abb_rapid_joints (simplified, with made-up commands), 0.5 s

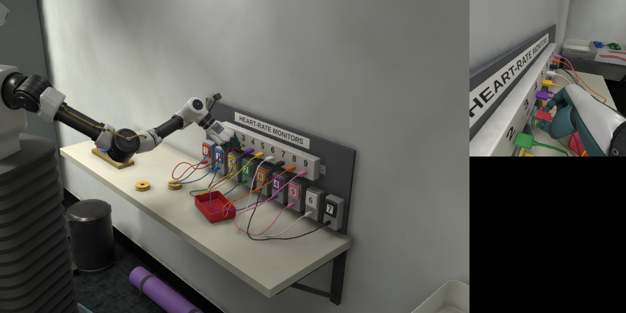R joints 24 49 69 0 -79 115, 451 -725 1063, 49 -26 -83, -47 -88 0, 6, tips 16 31 124, 17 59 126, 7 45 62, -10 44 55, -22 42 51. Torso joints 444. Base. Camera -1238 -1391 1829, 85 34 -41, 37 -93 1
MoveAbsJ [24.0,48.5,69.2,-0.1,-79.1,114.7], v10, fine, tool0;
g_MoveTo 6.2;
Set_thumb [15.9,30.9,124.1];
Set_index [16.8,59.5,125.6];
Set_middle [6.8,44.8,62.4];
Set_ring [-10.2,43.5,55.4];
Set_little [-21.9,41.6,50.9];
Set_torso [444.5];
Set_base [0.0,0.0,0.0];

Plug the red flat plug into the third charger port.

MoveAbsJ [31.1,45.0,61.2,-5.3,-76.7,113.2], v80, fine, tool0;
g_MoveTo 0.0;
Set_thumb [17.9,45.9,120.1];
Set_index [17.8,44.5,120.6];
Set_middle [6.8,44.6,62.9];
Set_ring [-10.4,43.9,55.1];
Set_little [-21.4,41.6,50.9];
Set_base [-0.1,0.0,0.0];
